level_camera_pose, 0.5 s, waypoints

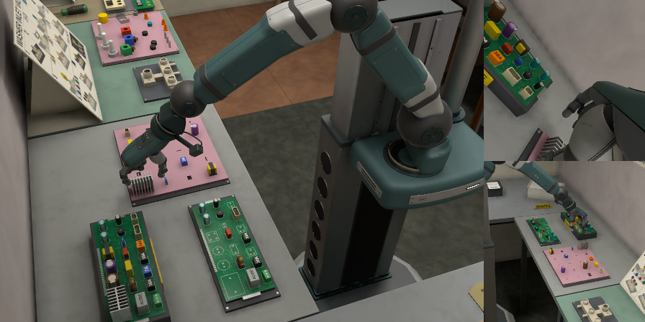R -225 806 839, -6 98 19, -95 0 -32, 40, tips 15 9 124, 16 84 125, 6 44 74. Base. Camera 909, 0 67 74, 100 0 0
R444702460494598519405500468040t500500500i500500500m500500500 B500500500

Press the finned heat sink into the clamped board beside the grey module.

R442702462493598519406500467040
